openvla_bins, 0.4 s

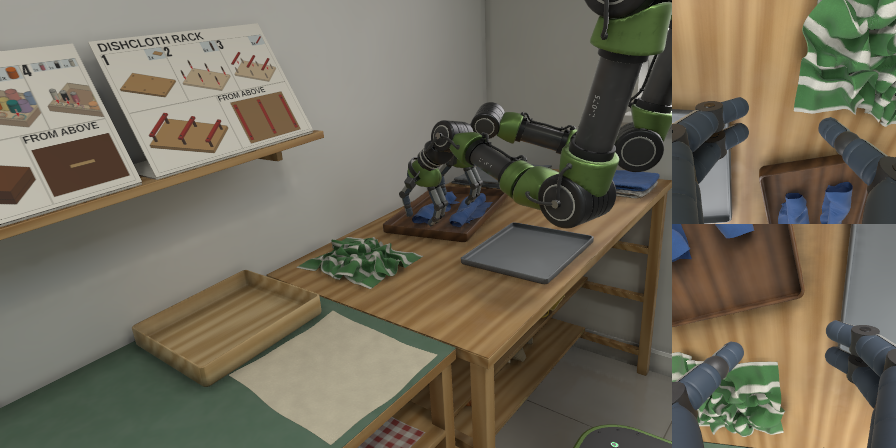R 340 -83 1484, 2 90 44, 74 28 -61, 66, tips 0 -42 145, 12 41 146, -12 41 146. L 223 -23 1368, 2 90 44, -74 -28 61, 56, tips 0 37 145, 12 -36 146, -12 -36 146. Base. Camera 635, -12 -93 -35

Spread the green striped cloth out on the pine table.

128 128 128 128 128 128 134 128 128 128 128 128 128 128 128 128 127 128 128 128 128 128 115 128 128 128 128 128 128 128 128 128 117 211 123
